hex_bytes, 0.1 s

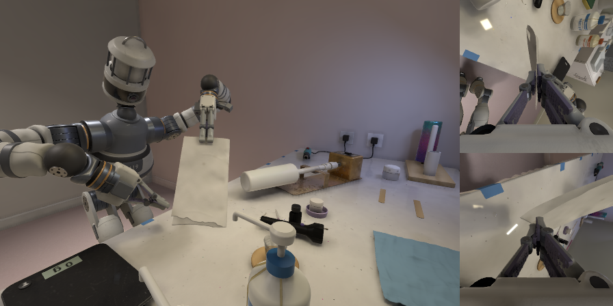R -180 260 515, 63 63 45, 51 -78 38, 0. L -75 117 691, 0 79 -62, 1 -62 -79, 1. Camera 337, 0 23 97, 100 -1 0

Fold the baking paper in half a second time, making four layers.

8077FA8008067F2811FFF80E87377C8D980A7F4FFF
